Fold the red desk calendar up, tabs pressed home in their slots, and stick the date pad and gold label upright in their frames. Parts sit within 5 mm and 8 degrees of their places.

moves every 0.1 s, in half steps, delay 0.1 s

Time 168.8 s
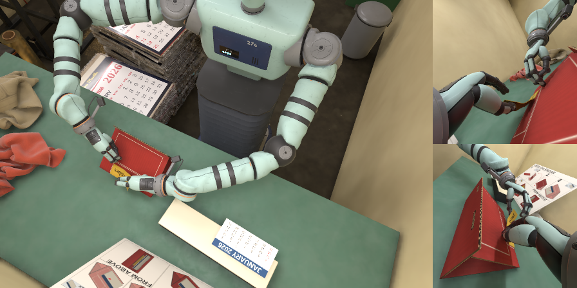C564 R423714346528596506545492411000t520564585i517568605m504562605e397654434 L437711320439574527579556525026t513474605i517437605m509434605e551686337

Ri501494500m499502503
Ri501492499
Ri501490499m500502503
Ri501489499m501502502 Li501503501m497504501
Ri501489499 Li502503501m497503501
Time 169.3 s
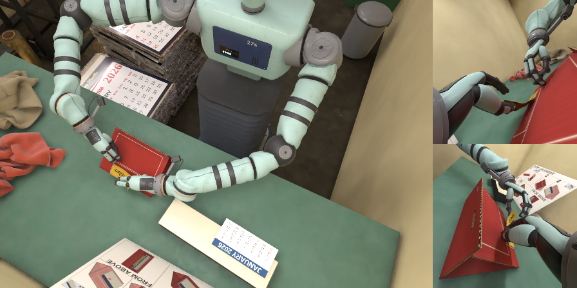C564 R423714346528596505544491411000t520563585i518566605m503562606e397654434 L437711320439574526579556525026t513474605i517437605m509434605e551686337

Ri500489499m501503500 Li501507499m497507499
Ri499489499 Li500507499m498507498
Ri498489499m501504499 Li500507498m498507498
Rm500500499 Li500506499m498506499
Rm499498499 Li500506499m499506499
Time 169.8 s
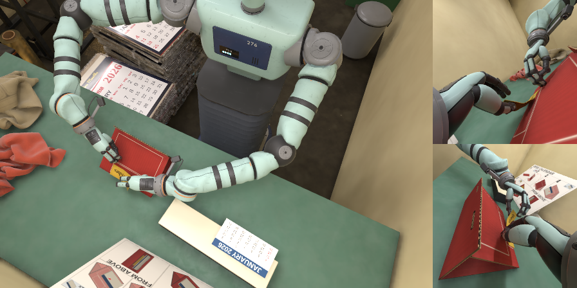C564 R423714346529596505544491411000t520563585i518565605m504565606e397654434 L437711320439574527579556525018t513474605i519445604m505443604e551686337

Ri499490500 Li499505499m500506499
Li499506498m500506498
Ri500491500m500499500 Li499506498m500506498
Li500505498m500505498
Ri501491498 Li500505498m500505498
